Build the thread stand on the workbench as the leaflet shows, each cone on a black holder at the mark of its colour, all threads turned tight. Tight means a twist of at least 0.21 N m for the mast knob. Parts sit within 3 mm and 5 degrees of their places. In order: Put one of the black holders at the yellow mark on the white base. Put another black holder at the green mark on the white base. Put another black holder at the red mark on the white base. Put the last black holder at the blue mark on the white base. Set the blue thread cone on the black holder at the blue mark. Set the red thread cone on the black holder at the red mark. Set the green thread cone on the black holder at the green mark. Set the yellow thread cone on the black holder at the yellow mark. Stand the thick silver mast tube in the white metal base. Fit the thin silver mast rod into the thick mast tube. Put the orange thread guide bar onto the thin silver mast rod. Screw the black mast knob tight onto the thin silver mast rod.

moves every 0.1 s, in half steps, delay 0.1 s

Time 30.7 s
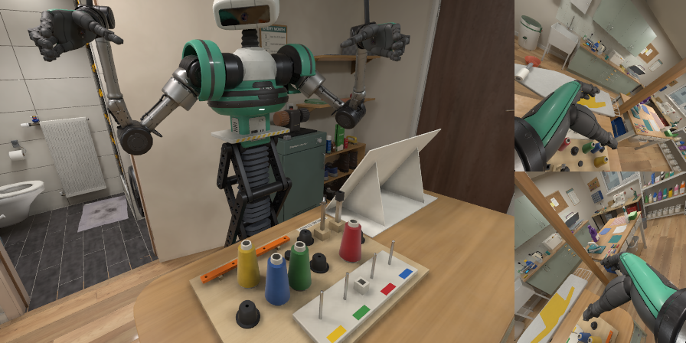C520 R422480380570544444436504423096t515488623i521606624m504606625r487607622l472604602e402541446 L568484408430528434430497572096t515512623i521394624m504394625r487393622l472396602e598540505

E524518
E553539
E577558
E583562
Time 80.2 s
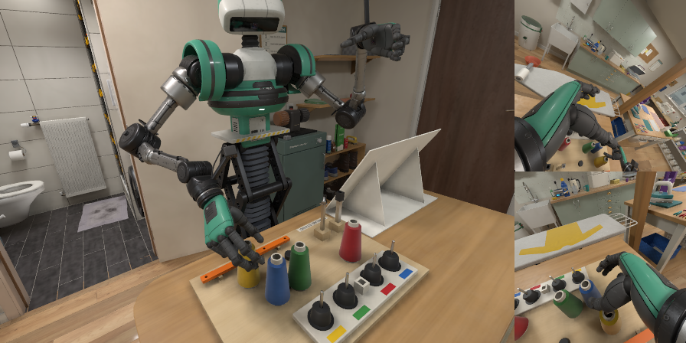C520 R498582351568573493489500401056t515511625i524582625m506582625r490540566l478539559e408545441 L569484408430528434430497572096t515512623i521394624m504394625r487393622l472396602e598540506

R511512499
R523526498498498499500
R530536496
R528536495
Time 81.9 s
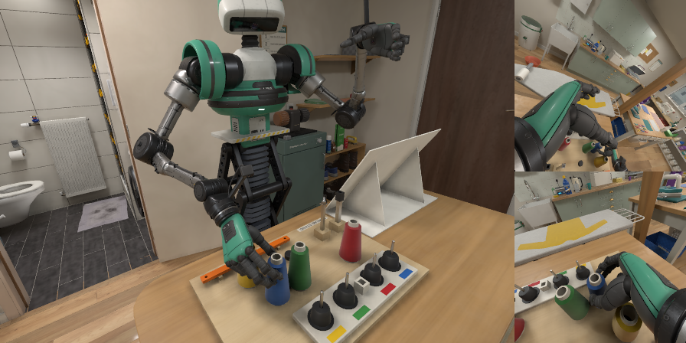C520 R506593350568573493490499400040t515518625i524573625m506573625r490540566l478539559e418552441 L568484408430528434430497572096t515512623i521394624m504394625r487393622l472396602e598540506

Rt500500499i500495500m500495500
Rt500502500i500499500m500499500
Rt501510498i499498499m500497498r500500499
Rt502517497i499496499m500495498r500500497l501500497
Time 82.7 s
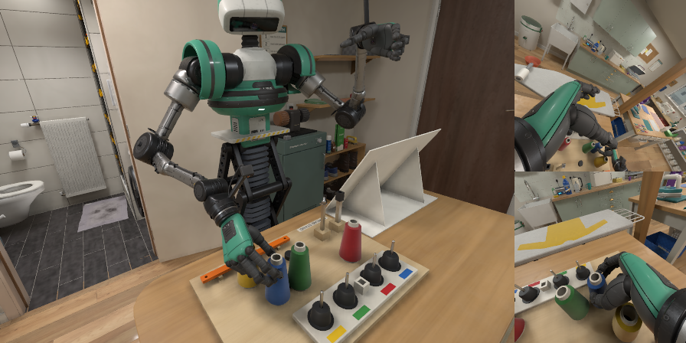C520 R506593350568573493490499400035t515521624i524570625m506571625r491540562l479539556e418552441 L568484408430528434430497572096t515512623i521394624m504394625r487393622l472396602e598540506

R500482500i499491498r499500497l500500498
R500462500l500500498
R500444500r500501497l500501498
R501432502e484480483
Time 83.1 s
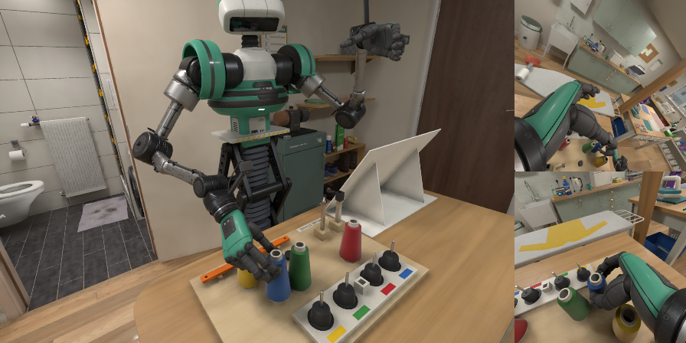C520 R506588350568573493490499400035t515521624i524570625m506571625r490540559l479540553e416551440 L568484408430528434430497572096t515512623i521394624m504394625r487393622l472396602e598540506

R504414501
R512404503500498500500r500501499l500501499
R539412510
R568434518500498500500
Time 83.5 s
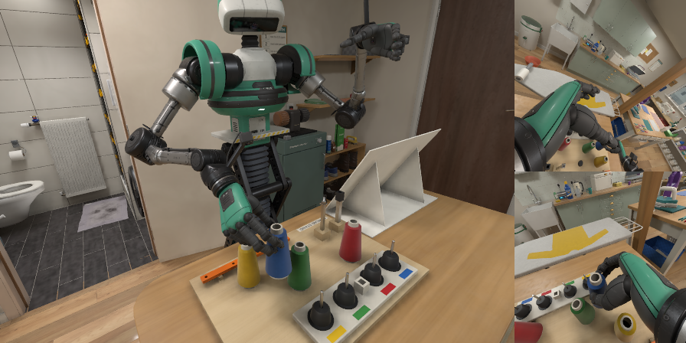C520 R508570350568573493490499400035t515521624i524570625m506571625r490541557l478541552e415547435 L568484408430528434430497572096t515512623i521394624m504394625r487393622l472396602e598540506

R593462525r499501499l500501499
R604486528500498500500
R608498529498496499500e581526484
R606500530e582522487
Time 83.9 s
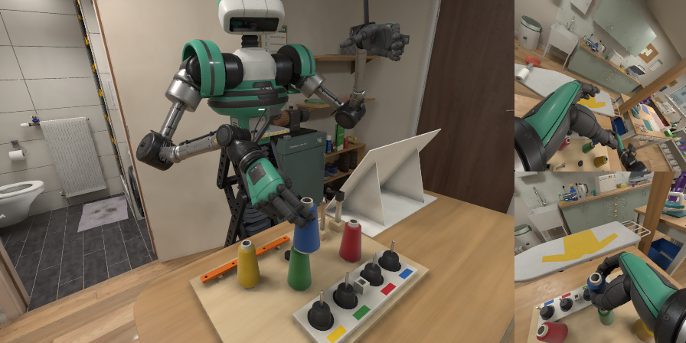C520 R528564355568573494492499400035t515521624i524570625m506571625r490542556l478542551e431553430 L568484408431528434430497572096t515512623i521394624m504394625r487393622l472396602e598540506

R604498530e587520492
R604498530e590516495
R606498528500498500500
R606500530
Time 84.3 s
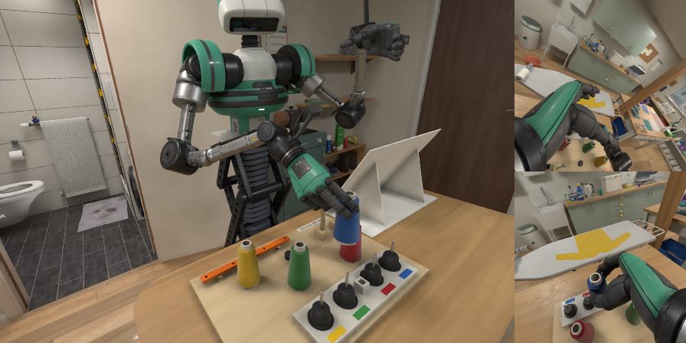C520 R547564360568573494493498400035t515521624i524570625m506571625r490542556l478542551e445556429 L568484408431528434430497572096t515512623i521394624m504394625r487393622l472396602e598540506

R606500530498498499500
R600502529
R581514524e560490500
R554528516e530486487
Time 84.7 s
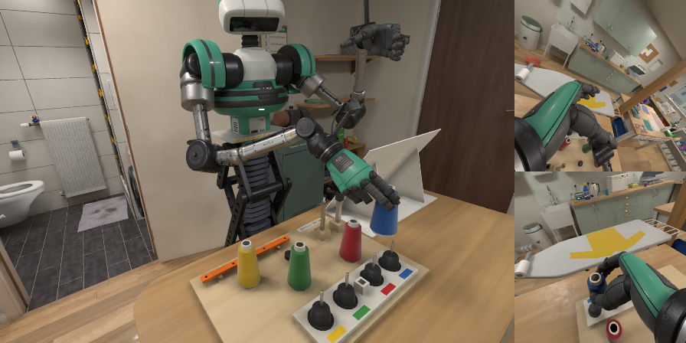C520 R572565366568573494494498400035t515521624i524570625m506571625r490542556l478542551e467555429 L569484408431528434430497572096t515512623i521394624m504394625r487393622l472396602e598540506

R525536507e507492489
R504534501501498498500
R496520499
R498506499500500500500
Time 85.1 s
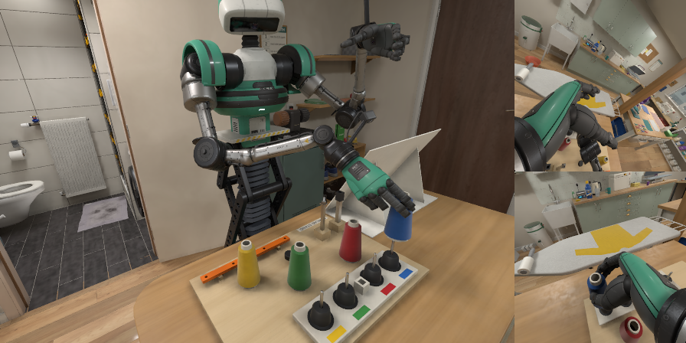C520 R577572367568573495495498400035t515521624i524570625m506571625r490542556l478542551e467554428 L568484408430528434430497572096t515512623i521394624m504394625r487393622l472396602e598540506

hold
hold
R498514501499500502500
R496530501499500504500
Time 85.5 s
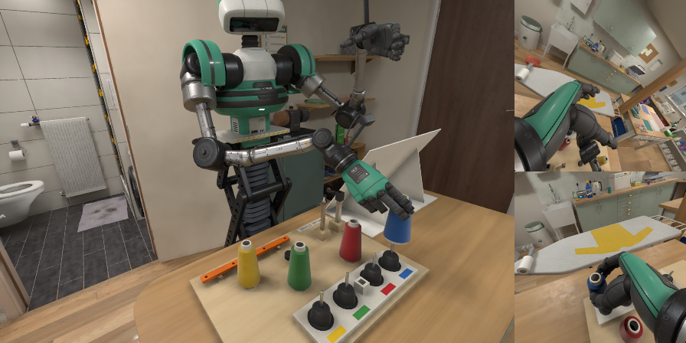C520 R577572367568573494495497400035t515521624i524570625m506571625r490542556l478542551e468554428 L569484408430528434430497572096t515512623i521394624m504394625r487393622l472396602e598540506

R496542501
R498542499
R498540501
R499534502e495498497
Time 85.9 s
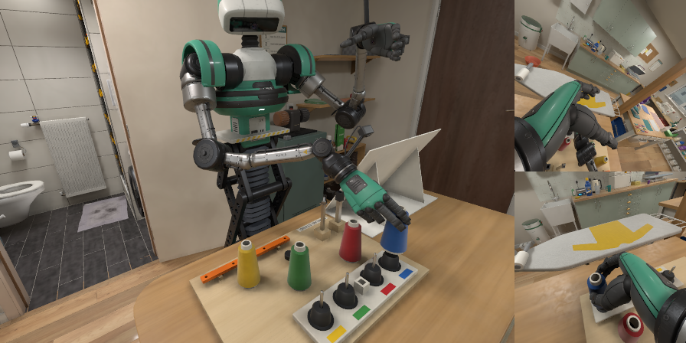C520 R576581367567574494495497400035t515521624i524570625m506571625r490542556l478542551e467556430 L568484408430528434430497572096t515512623i521394624m504394625r487393622l472396602e598540506

R499530502e493492488
R498526499e495494488
R498526501502500501500
R498524499
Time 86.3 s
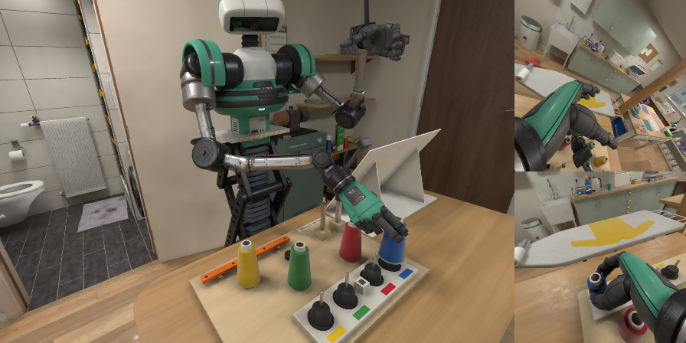C520 R576587367567574494495497400035t515521624i524570625m506571625r490542556l478542551e466555429 L568484408430528434430497572096t515512623i521394624m504394625r487393622l472396602e598540506

hold
R500504500
hold
hold
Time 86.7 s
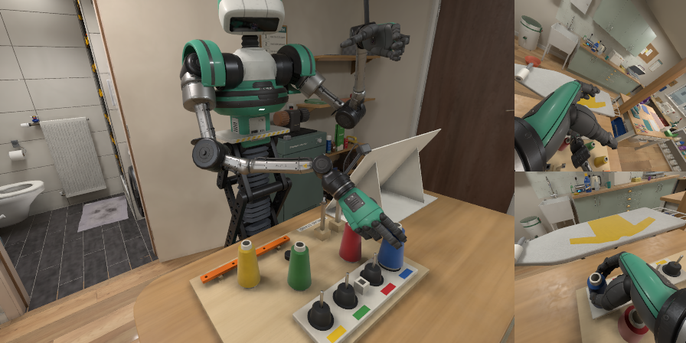C520 R576590367567574494495497400035t515521624i524570625m507571625r490542556l478542551e467555429 L568484408430528434430497572096t515512623i521394624m504394625r487393622l472396602e598540506

hold
hold
hold
R502500499
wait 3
Rt501509499i500496499m500495499
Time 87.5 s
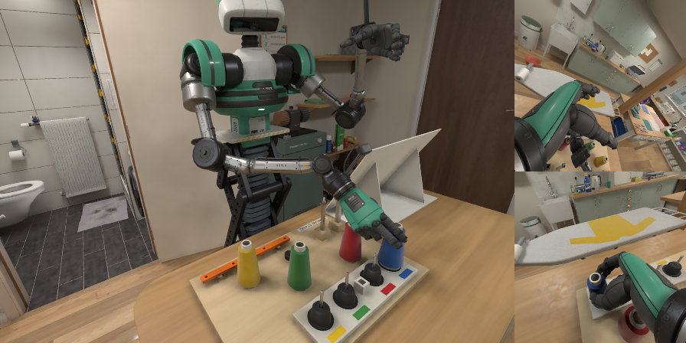C520 R576590367567574494495497400035t515521624i524570625m507571625r490542556l478542551e467555429 L568484408430528434430497572096t515512623i521394624m504394625r487393622l472396602e598540506

R501498498t501500500i500499500m500499500
Rt500499500i500501500m500501500
Rt500499500i500502500m500502500
Rt500499500i500503500m500503500
Rt500498500i500503500m500503500
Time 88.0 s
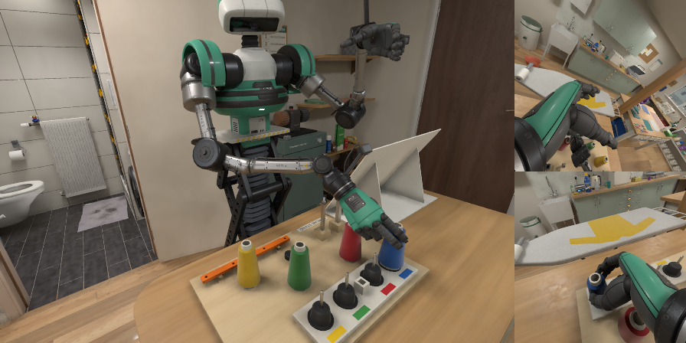C520 R576590367567574494494498400040t515518625i524572625m507573625r490542556l478542551e467555429 L568484408430528434430497572096t515512623i521394624m504394625r487393622l472396602e598540506

Rt500495500i500506500m500505500r500500503l501498502
Rt500496500r500499504l500499503
Rt500499500r500497504l501498506
R498498501t500499500i500502500m500502500r500499505l500499504
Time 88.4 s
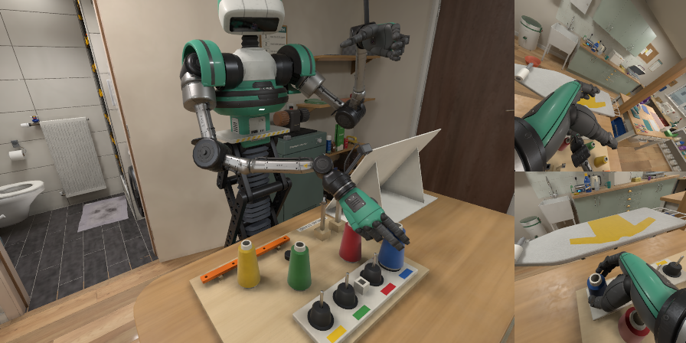C520 R576590367567574494494497400049t515514625i524578625m507578625r490541560l478540554e467555429 L568484408430528434430497572096t515512623i521394624m504394625r487393622l472396602e598540506

R489486501t500497500i500504500m500504500r500500504
R479470503r500501503l500500502
R468458504r500500502
R457456505r500500502
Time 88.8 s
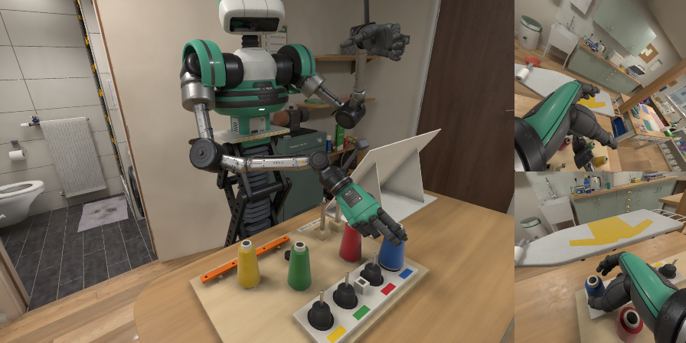C520 R574586367567574494494497400055t515512625i524582625m507582625r490541564l478540558e465555429 L569484408430528434430497572096t515512623i521394624m504394625r487393622l472396602e598540506

R443464512502498494500l501500501
R430478521503496490500e414504504
R416492527502494486500e394500511
R409500531502492484500l500499501
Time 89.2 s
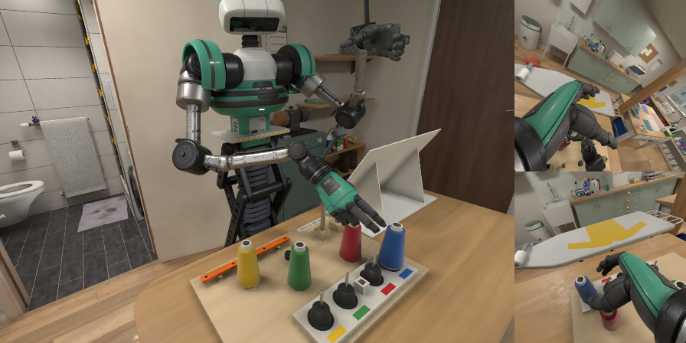C520 R559579371571570496496498400055t515511625i524582625m507582625r490541566l479540559e446556429 L569484408430528434431497572096t515512623i521394624m504394625r487393622l472396602e598540506

R418508534502490484500
R438514529502492486500
R472524519
R502528509501498496500
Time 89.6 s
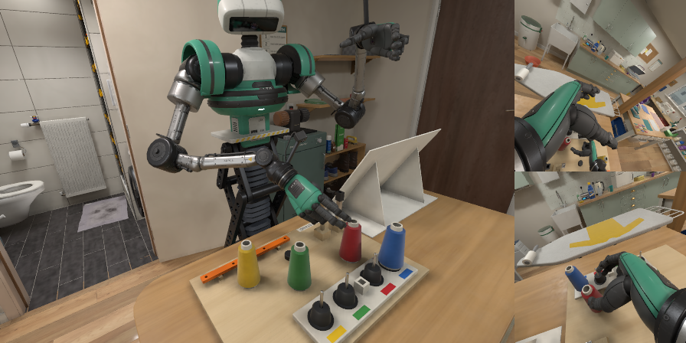C520 R546582378577563500501499400055t515511625i524582625m507582625r490541566l478539560e430555435 L568484408430528434430497572096t515512623i521394624m504394625r487393622l472396602e598540506

R512518503
hold
R500500500
R498500501
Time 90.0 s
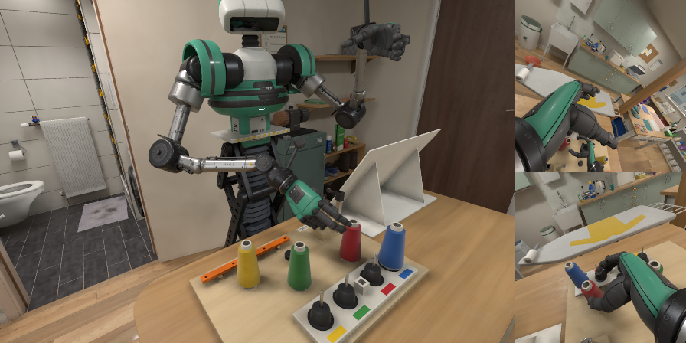C520 R548584378578563501502499400055t515511625i524582625m507582625r490541566l478539560e431556436 L569484408430528434430497572096t515512623i521394624m504394625r487393622l472396602e598540506

R499502502
R510512501
R521524499
R527532499499500502500
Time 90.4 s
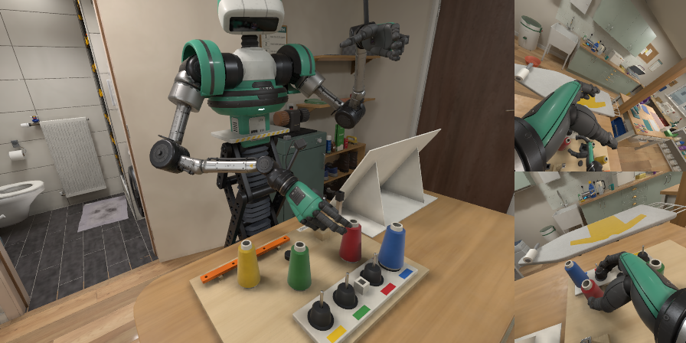C520 R549586378578563501502499400055t515511625i524582625m507582625r490541566l478539560e432557436 L568484408431528434430497572096t515512623i521394624m504394625r487393622l472396602e598540506

R529534500498500501500
R527530501
R520524501e523506500
R512512501e511502497
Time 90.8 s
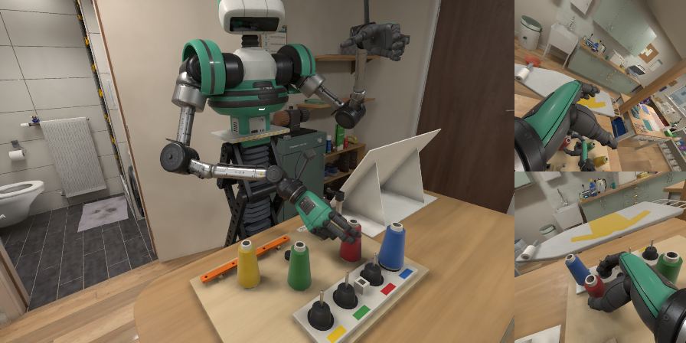C520 R555594378577563501502498400055t515511625i524582625m507582625r490541566l478539560e439560438 L568484408431528434430497572096t515512623i521394624m504394625r487393622l472396602e598540506

R504504499e504500499
hold
hold
R500500500t500503500i500497500m500497500
R502502501t500505500i500495500m500495500
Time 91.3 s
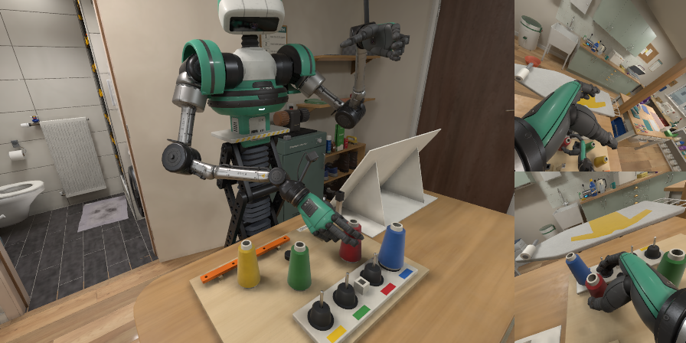C520 R556594378577563501502498400055t515511625i524582625m507582625r490541566l478539560e440560438 L568484408430528434430497572096t515512623i521394624m504394625r487393622l472396602e598540506

Rt500505500i500495500m500495500
R502502501t500504500i500495500m500495500
Rt500504500i500495500m500495500
Rt500504500i500495500m500495500
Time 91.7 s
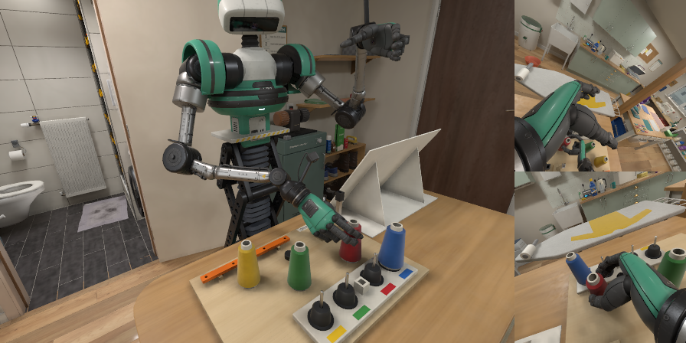C520 R556595378577563501502498400043t515517625i524575625m507575625r490541566l478539560e441560438 L568484408430528434430497572096t515512623i521394624m504394625r487393622l472396602e598540506

Rt500504500i500494500m500495500
Rt499500500i500494500m500494500
Ri499494500m500500499
Rt500508499i499498499m500497499l500500499
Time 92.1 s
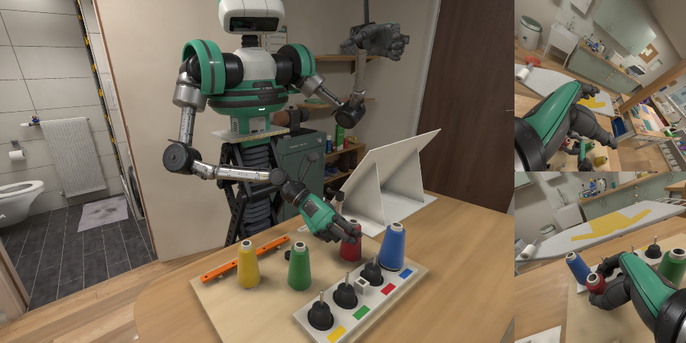C520 R556594378577563501502498400038t515517625i524569626m507571626r490541566l478539560e441560438 L568484408430528434430497572096t515512623i521394624m504394625r487393622l472396602e598540506

R500500500502500501500t501516497i499497499m499495498r500500497l501501498
Rt502518496i499495498m499493498l501501497
Rt501513498m500494498r500500497
Rm500493498r500500497l501500498
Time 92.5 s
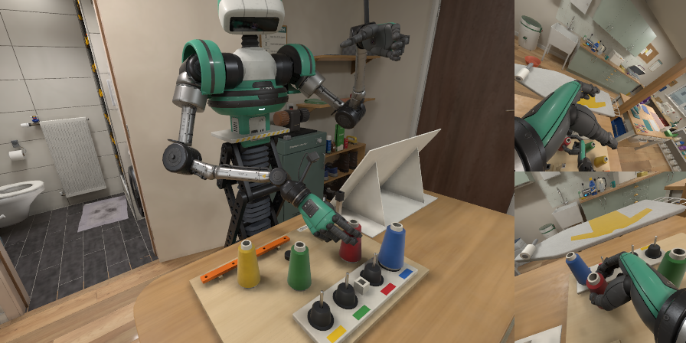C520 R556594378577563501502499400035t515520624i524570625m506571625r490541563l479540557e441560437 L568484408430528434430497572096t515512623i521394624m504394625r487393622l472396602e598540506

R500496500l501500498
R501480498r500500497l500500498
R501460496
R506440487498502499500m500494498r500501497l500500498
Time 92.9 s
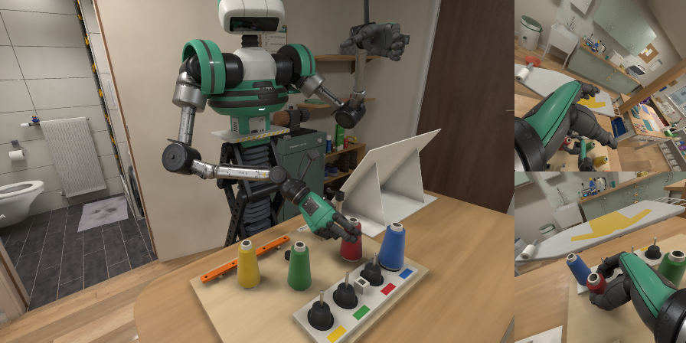C520 R556591377577563501502499400036t515519624i524570625m506571625r490540560l479540554e440559436 L568484408430528434430497572096t515512623i521394624m504394625r487393622l472396602e598540506

R509430475498504499500t501514497l500501498
R512422456500506500500t501515497i499493499m500493498r500501498l500501498
R517424436500508500500t501517497m500492498r500501498l500501498
R520440425500508500500t501518496i499492498e537476454
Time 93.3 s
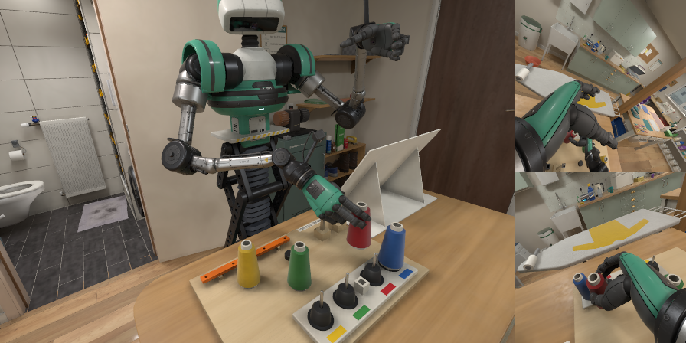C520 R559575368577563497497499400035t515520624i523570625m506571625r490542557l478541552e444556430 L568484408431528434430497572096t515512623i521394624m504394625r487393622l472396602e598540506

R520460427498508499500m499491497r500501499l500501499e538478460
R512486449
R504506476
R500510494
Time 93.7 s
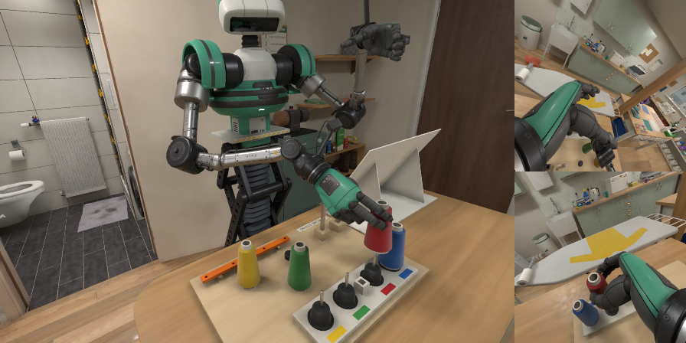C520 R561571357577563494494498400035t515520624i523570625m506571625r490542556l478542551e450553424 L569484408430528434430497572096t515512623i521394624m504394625r487393622l472396602e598540506

hold
R499500502
hold
hold
hold
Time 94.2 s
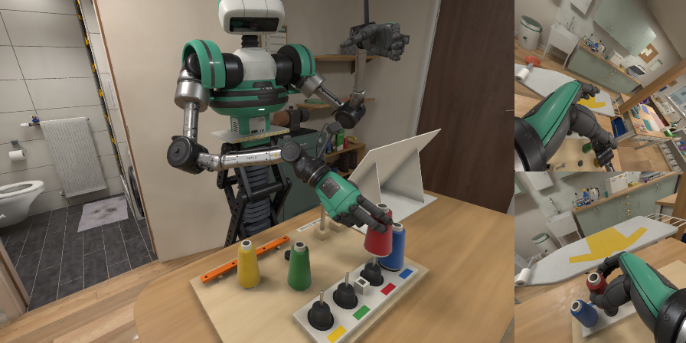C520 R561572357577563494494498400035t515520624i523570625m506571625r490542556l478542551e450553424 L568484408430528434430497572096t515512623i521394624m504394625r487393622l472396602e598540506

R498514499499500502500
R499530498499500504500
R501544498499500504500
R501546498
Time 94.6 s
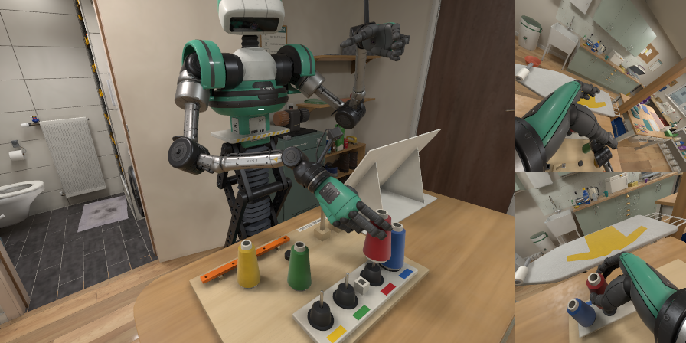C520 R561577357576565494494497400035t515520624i523570625m506571625r490542556l478542551e451554425 L568484408430528434430497572096t515512623i521394624m504394625r487393622l472396602e598540506

R498542499
R498534499
R500530500
R499528502
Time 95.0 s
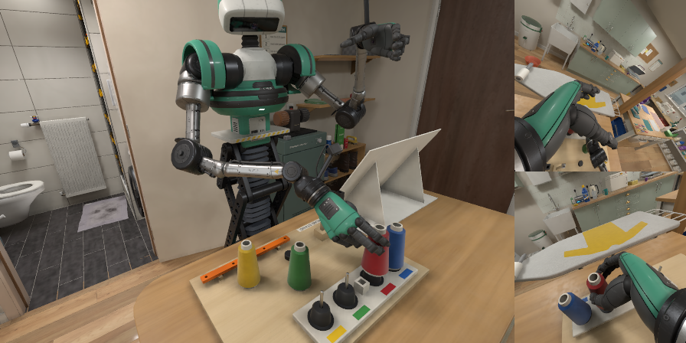C520 R561585356576565494494497400035t515520624i523570625m506571625r490542556l478542551e452555427 L568484408430528434430497572096t515512623i521394624m504394625r487393622l472396602e598540506

R498526501
R498524499e502500501
R500514500
hold
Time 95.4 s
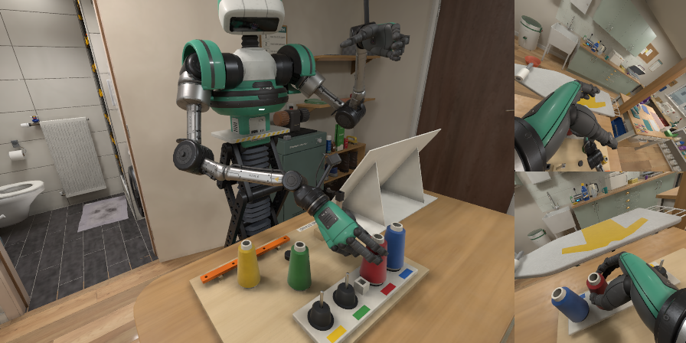C520 R561590356576565494494497400035t515520624i523570625m506571625r490542556l478542551e452556428 L568484408430528434430497572096t515512623i521394624m504394625r487393622l472396602e598540506

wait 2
Rt500513498i500494499m500493498
R500500500502502501500t500504500i500498500m500498500
Rt500499500i500501500m500501500
Rt500499500i500501500m500501500
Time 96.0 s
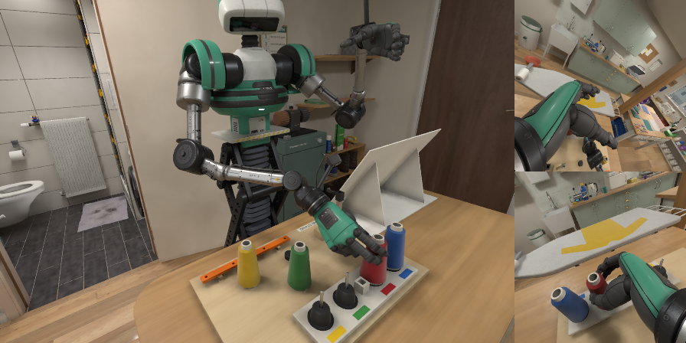C520 R561590356576565493493498400038t515518625i524571625m506572625r490542556l478542551e453556428 L568484408430528434430497572096t515512623i521394624m504394625r487393622l472396602e598540506

Rt500499500i500502500m500502500
Rt500498500i500502500m500502500
Rt500495500i500506500m500506500r500499501l500499501
Rt500496500i500506500r500497503
Rt500499500r500498506l501498505
R498496499i500502500m500502500l501499504
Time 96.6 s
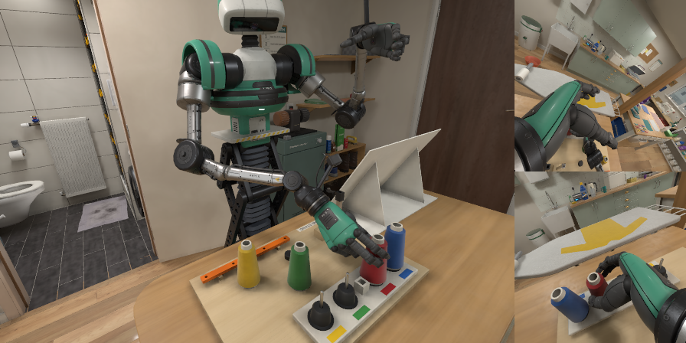C520 R561591357576565493493498400049t515514625i524577625m506578625r490540558l478541552e453556428 L568484408430528434430497572096t515512623i521394624m504394625r487393622l472396602e598540506

R487484501t500497500i500504500m500504500r500500503
R475472502t500497500r500500502l500500502
R460460504r500500502
R451456505500502500500r500500502l500500502
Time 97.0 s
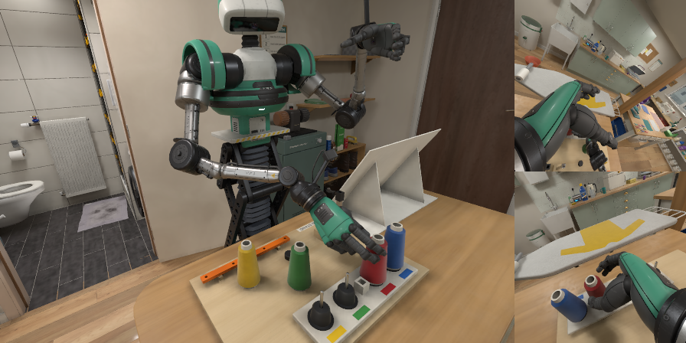C520 R556585357576565493493498400055t515512625i524581625m506582625r490540563l478540557e447555428 L569484408430528434430497572096t515512623i521394624m504394625r487393622l472396602e598540506

R439460511500512500500r500500502l500500502
R429466516500524500500r500500502e450510532
R422474521501534498500e453516545
R416482521499538498500l501500501e457518553
